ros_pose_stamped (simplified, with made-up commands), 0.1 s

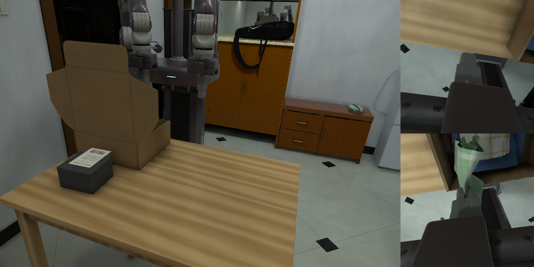R 370 67 253, -1 0 -100, 0 -100 0, 2. L 364 297 255, 0 0 -100, 0 -100 0, 0. Base. Camera 1225 613 510, -86 -32 -41, -36 93 4
right_pose: {position: {x: 0.3698, y: 0.0673, z: 0.2525}, orientation: {x: -1.000, y: -0.001, z: 0.006, w: 0.000}}
right_gripper: {position: 0.0023}
left_pose: {position: {x: 0.3645, y: 0.2971, z: 0.2552}, orientation: {x: 1.000, y: -0.002, z: 0.002, w: 0.000}}
left_gripper: {position: 0.0000}
base: {forward: 0.0000, left: 0.0000, turn_left: 0.000}

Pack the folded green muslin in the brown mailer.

right_pose: {position: {x: 0.3869, y: 0.0732, z: 0.2331}, orientation: {x: -1.000, y: -0.003, z: 0.004, w: 0.013}}
right_gripper: {position: 0.0006}
left_pose: {position: {x: 0.3651, y: 0.2972, z: 0.2551}, orientation: {x: 1.000, y: -0.002, z: 0.002, w: 0.001}}
left_gripper: {position: 0.0001}
base: {forward: 0.0000, left: -0.0002, turn_left: 0.000}
